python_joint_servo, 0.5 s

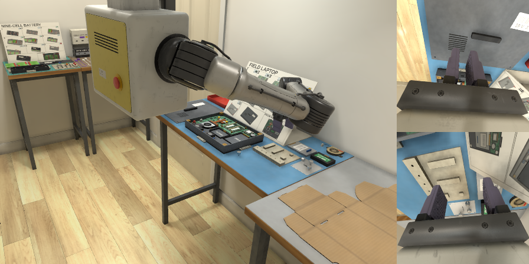R joints 64 30 -76 84 68 -88 -34, 572 -158 97, 0 0 -100, 100 -8 0, 63. L joints 97 68 -122 111 83 -65 -51, 438 392 124, 0 0 -100, 100 -8 0, 15. Torso joints 377. Base. Camera -433 -840 624, 57 70 -44, 79 -62 3
right.servo_j([1.115, 0.524, -1.321, 1.469, 1.183, -1.539, -0.594])
right.gripper.move(0.063)
left.servo_j([1.684, 1.193, -2.122, 1.937, 1.445, -1.137, -0.892])
left.gripper.move(0.015)
torso.move(0.377)
base.move(0.000, 0.000, 0.000)

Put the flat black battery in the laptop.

right.servo_j([1.119, 0.668, -1.270, 1.292, 1.233, -1.484, -0.909])
left.servo_j([1.685, 1.193, -2.122, 1.937, 1.446, -1.138, -0.892])
